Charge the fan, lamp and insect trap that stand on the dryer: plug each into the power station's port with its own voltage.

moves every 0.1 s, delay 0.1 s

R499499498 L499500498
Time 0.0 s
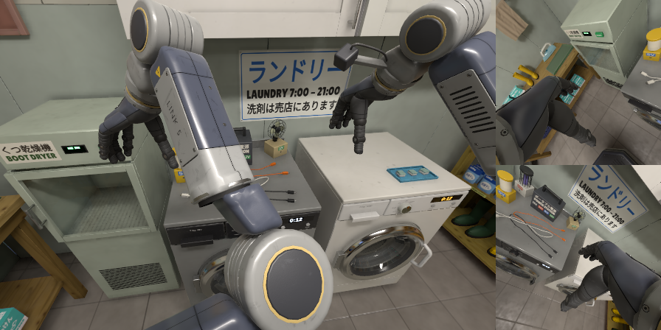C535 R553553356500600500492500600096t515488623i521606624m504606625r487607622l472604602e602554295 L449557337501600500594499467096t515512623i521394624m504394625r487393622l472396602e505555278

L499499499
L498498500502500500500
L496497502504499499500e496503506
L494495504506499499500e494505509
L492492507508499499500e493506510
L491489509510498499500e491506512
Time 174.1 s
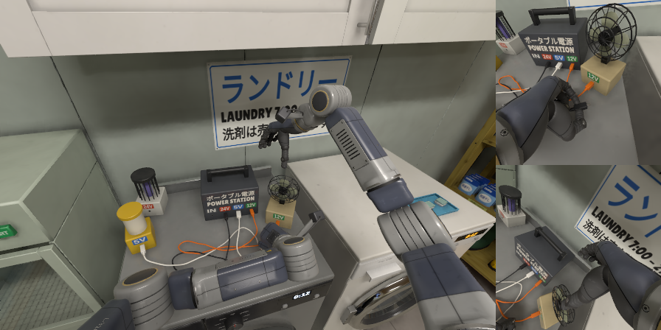C535 R517585387484599500449491585096t515490623i521603625m504603625r487604622l473599605e574580311 L525641350536587535569500428002t518466606i519443608m506455562r490457555l478458551e451608294

hold
hold
B500500503
B500500512
B501500526
B501499539
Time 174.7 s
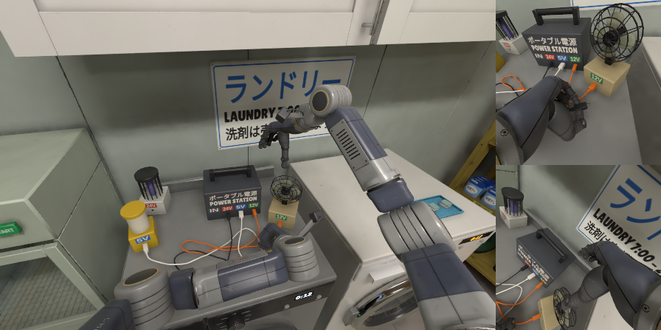C535 R517585387483599500449491585096t515490623i521603625m504603625r487604622l473599605e574580311 L525641350536587535569500428002t518466606i519443608m506455562r490457555l478458551e450608294

L498499500 B501499551
B501499560
B502500567
B502500572
B502499574
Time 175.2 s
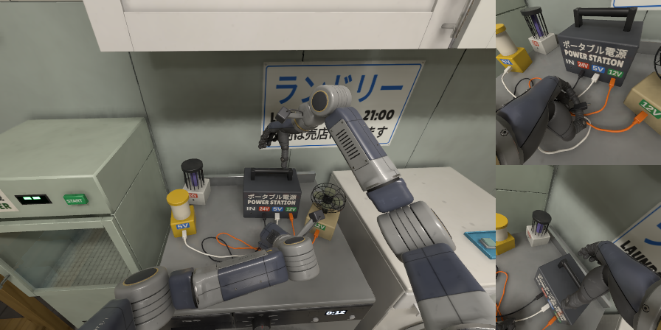C535 R517585387484599500449491585096t515490623i521603625m504603625r487604622l473599605e577580308 L525640350536587535569500428002t518466606i519443608m506455562r490457555l478458551e453608295

B501499574
B501499571
B501500565
B502500557
B501500547
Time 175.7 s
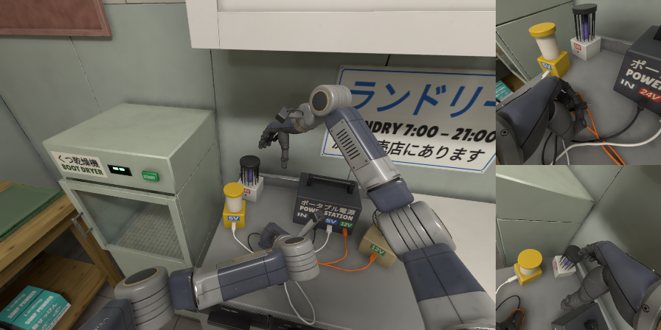C535 R517585387484599500449491585096t515490623i521603625m504603625r487604622l473599605e574580311 L526640350536587535569500427002t518466606i519443608m506455562r490457555l478458551e451608294

B501499536
B500499523
hold
hold
hold
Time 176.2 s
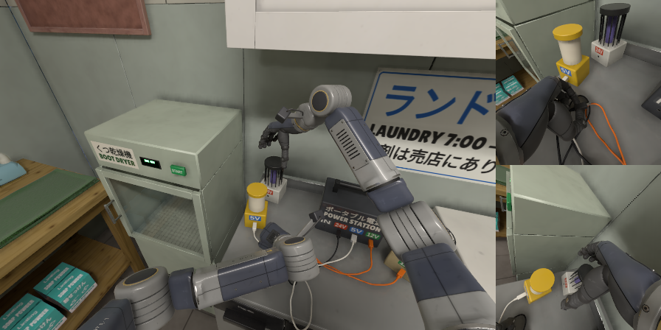C535 R517585387484599500449491585096t515490623i521603625m504603625r487604622l473599605e574580311 L526640350536587535569500427002t518466606i519443608m506455562r490457555l478458551e451608294

hold
hold
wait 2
R499499498
hold
hold
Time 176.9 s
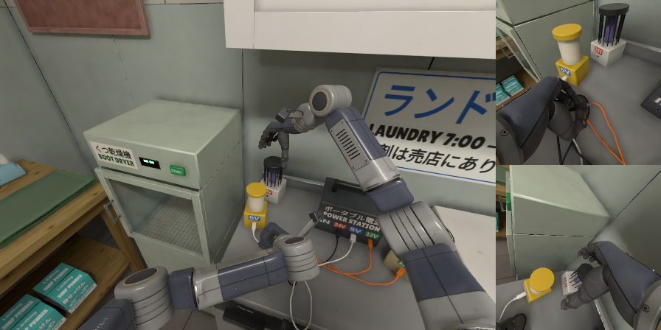C535 R517585387484599500449491585096t515490623i521603625m504603625r487604622l473599605e574580311 L525640350536587535569500428002t518466606i519443608m506455562r490457555l478458551e451608294

R499501502500502500500t500499500i500502500m500502500r500502500l499505497 L498500499
R500504507500505500500t500498499i500503499m500503500r500503500 L496501499500499500500
R502508515500510500500 L494502500500497500500
R503511522500514500500 L493503501500496500500
R503513526500516500500t500499500 L492504501499496500500
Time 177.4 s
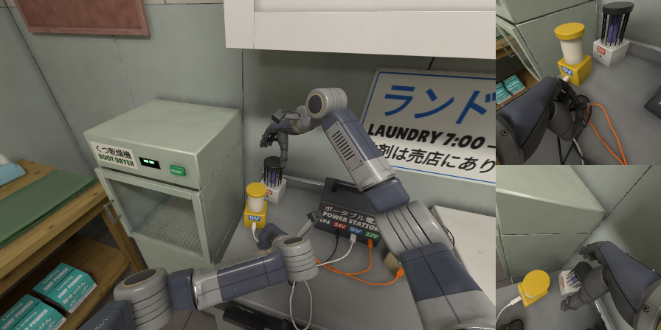C535 R518589395483599502463492593096t515488623i521606624m504606625r487607622l472601604e572580312 L523642351535587536572500431002t518466606i519443608m506455562r490457555l478458551e450608294

R503514527501518499500 L490505501499496500500
R503515527501518499500 L490505501499495500500
R503515527501518500500 L491506502500496500500
R503515524501517500500 L495508504500497500500
R503515521501515500500 L499510507500497500500
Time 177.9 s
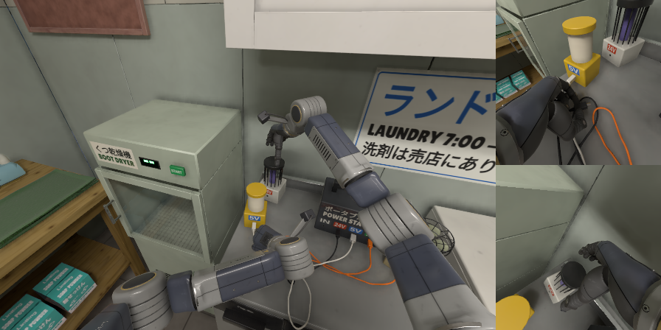C535 R521597409485599507492492599096t515488623i521606624m504606625r487607622l472601604e564578314 L519645352532587537576499436002t518466606i519443608m506455562r490457555l478458551e450610292

R502515516501511500500 L502507509
R502514511501508499500 L504503508
R501513505 L503500506
R499512501500502500500 L502499503
R499507499
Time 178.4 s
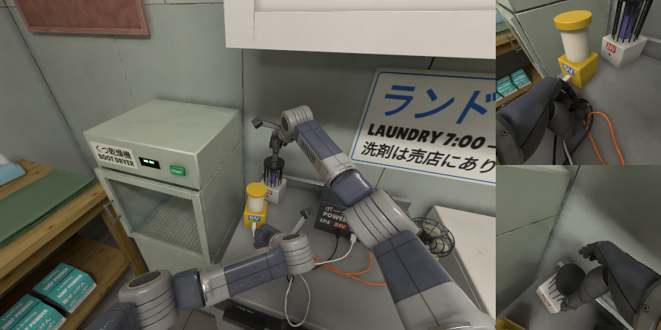C535 R522605415487599509505491599096t515488623i521606624m504606625r487607622l472601604e559578315 L521647356531587537578499437002t518466606i519443608m506455562r490457555l478458551e453609293

R499502499
hold
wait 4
L498499499
hold
hold
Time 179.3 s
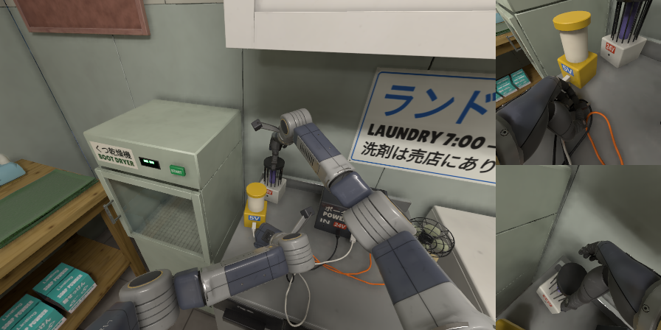C535 R522606415487599509506491599096t515488623i521606624m504606625r487607622l472601604e559578315 L521647357532587538577499437002t518466606i519443608m506455562r490457555l478458551e453609293

Lt501493497
hold
hold
hold
hold
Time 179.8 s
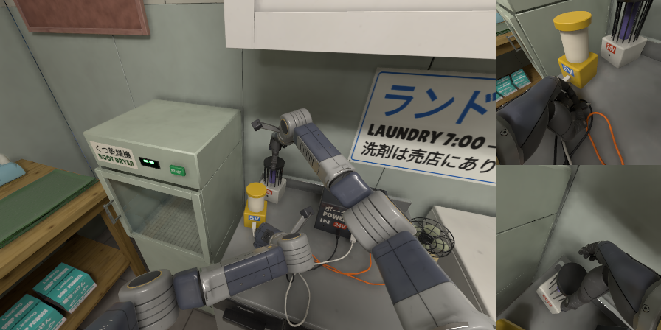C535 R522606415487599509506491599096t515488623i521606624m504606625r487607622l472602604e559578315 L521647357532587537577499437002t519466606i519443608m506455562r490457555l478458551e453609293

hold
hold
hold
hold
hold
hold
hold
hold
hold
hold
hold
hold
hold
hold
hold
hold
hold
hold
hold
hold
Rl500502499
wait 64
R499503498
R499508499
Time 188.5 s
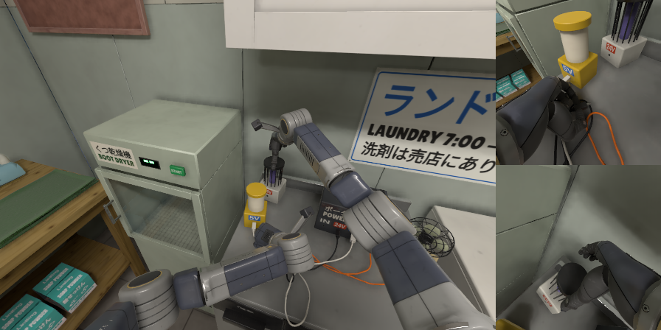C535 R522607415487599509506491599096t515488623i521606624m504606625r487607622l472604602e559578315 L521647357532587537577499437002t519466606i519443608m506455562r490457555l478458551e453609293

R499514499
R499517499
R500515498e501505499
R500511498
R500505498
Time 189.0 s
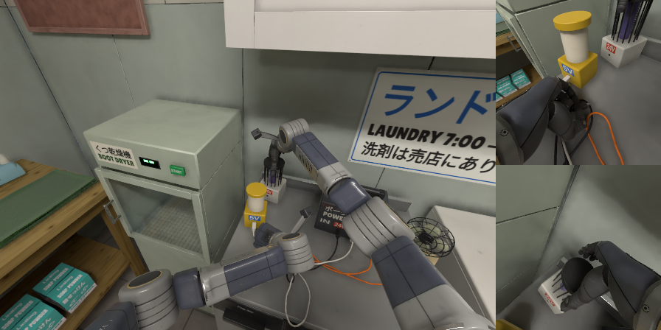C535 R522614415487599509506491599096t515488623i521606624m504606625r487607622l472604602e560582314 L521647357532587537577499437002t519466606i519443608m506455562r490457555l478458551e453609293

R499501498
hold
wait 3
Rt500510502i500490502m500495500r500495500l500497502
hold
Ri500492501m500495500l500497502
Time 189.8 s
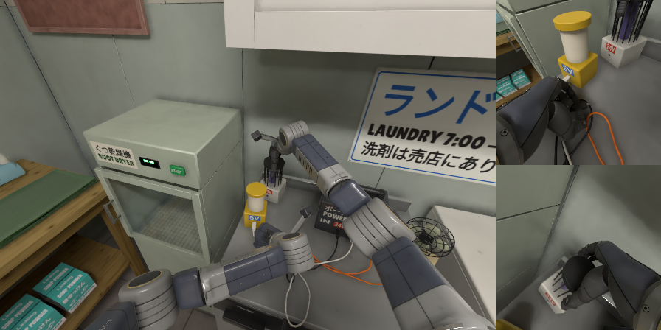C535 R522615415487599509506491599090t515495624i521598626m504602625r487602622l472602604e560582314 L521647357532587537577499437002t519466606i519443608m506455562r490457555l478458551e453609293

Rt500505500i500496500m500495500r500496500l500496502
Ri500497500m500495500r500496500
Rt499503500i500496500m500495500r500496500l500497502
Rt499504500i500496500m500495500r500496500
Rt500504500m500495500r500496500l500498501
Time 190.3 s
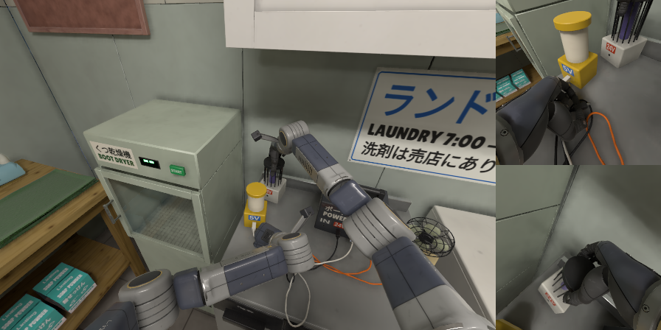C535 R522615415487599509506491599077t515501625i521591626m504595625r487597622l472597606e560582314 L521647357532587537577499437002t519466606i519443608m506455562r490457555l478458551e453609293

Ri500496500m500495500r500496500l500495502
Rt500498500i500496500m500495500r500496500l500495502
Ri500496500m500495500r500496500
Ri500501500m500495500r500496500l500493501
Rm500495500r500496500l500493501
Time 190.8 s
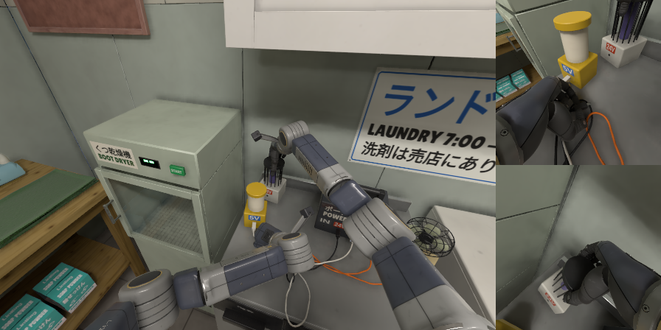C535 R522615415487599509506491599072t515500625i521588626m505587625r487591622l472590609e560582314 L521647357532587537577499437002t519466606i519443608m506455562r490457555l478458551e453609293

Rt500499500m499495500r500496500l500494500 Li502509493
Rt500501500i500499500m499500500r500493500l500498500
Rt501515500i500492500m500496499
Rt501529499i499485500m500493499
Rt502535497i499483499m500490499
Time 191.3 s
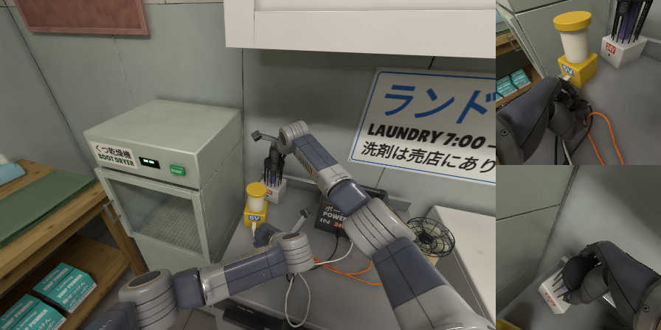C535 R522615415487599509506491599066t515505625i521586626m504585625r487583622l472584609e560582314 L521647357532587537577499437002t519466606i520443607m506455562r490457555l478458551e453609293

hold
Rt501533495i500480498m501486498r500496500l500497500
hold
Rr500495499
Ri499480498r500495499
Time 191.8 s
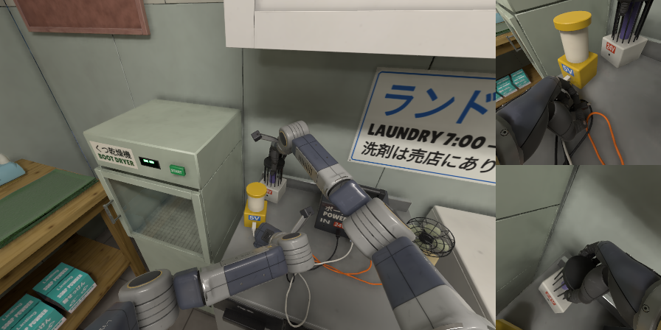C535 R522615415487599509506492599064t516506625i521586625m504584625r487581622l472581609e560582314 L521647356532587537577499437002t519466606i521443607m506455562r490457555l478458551e453609293

hold
hold
R499497497
hold
R499496498
hold
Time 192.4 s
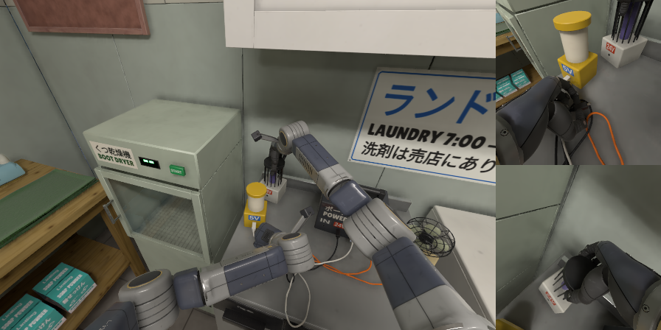C535 R522615415487599509506492600063t516506624i521585625m504583625r487580621l472581609e560582313 L521647356532587537577499437002t519466606i521443607m506455562r490457555l478458551e453609293

hold
hold
R501490496 Lt502492497i500508495
R504484493
R515480485500502500500
R528479475499504500500
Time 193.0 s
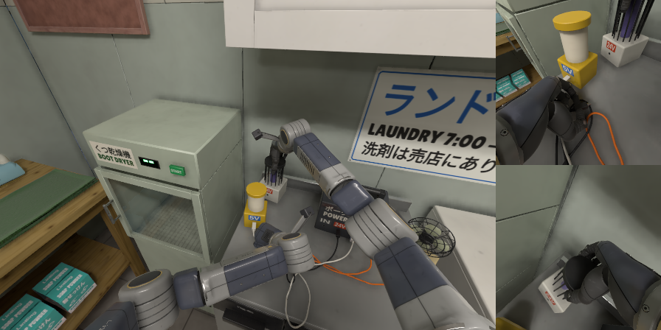C535 R523612413487599509506491599063t515506624i521585625m504583625r487580621l472581609e564583312 L521647356532587537577499437002t520466607i520443607m506455562r490457555l478458551e453609292

R536486468499505501500
R536493463499506501500
R523497456500506500500t500534495i500481498r501496500e532520479
R507497450500506499500e525520479
R496499448500506499500e516521481 L498499498500500500500
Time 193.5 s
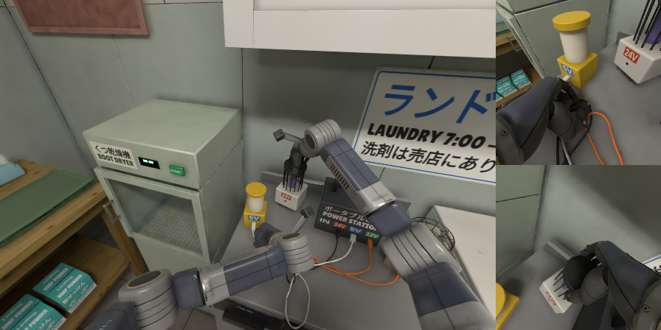C535 R538608392487599511518491598063t514506624i521585625m504583625r487580622l472581609e582594302 L521647356531587537577499437003t520466607i519443607m506455562r490457555l478458551e452609293

R492502451500505499500e509520484
R493507466500504499500e504516488 L499499499
R496511481e501511492
R498511492e500507495
R499509497e500504497
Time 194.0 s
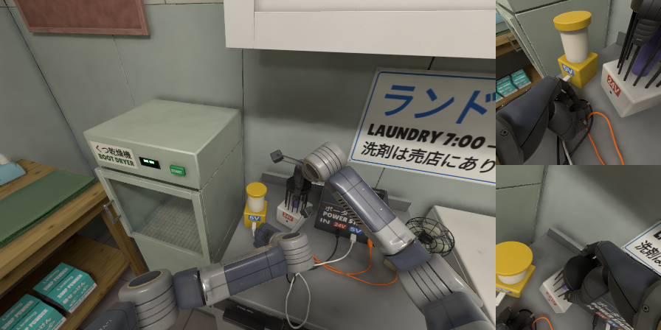C535 R536612377488599513523491597063t514506624i521585625m505583625r487580622l472581609e585603295 L521647357531587537577499437003t520466607i519443607m506455562r490457555l478458551e453609293

hold
R499498498
Rt502534495m499489497
hold
hold
